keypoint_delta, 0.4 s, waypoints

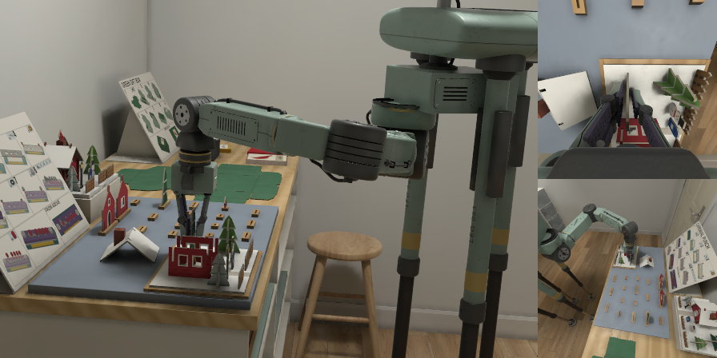R -133 450 1451, -1 100 1, 100 1 -9, 14. Base. Camera 516, 1 22 98, 100 -5 0

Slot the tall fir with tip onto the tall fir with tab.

R497410512494500501506500500 B500500500
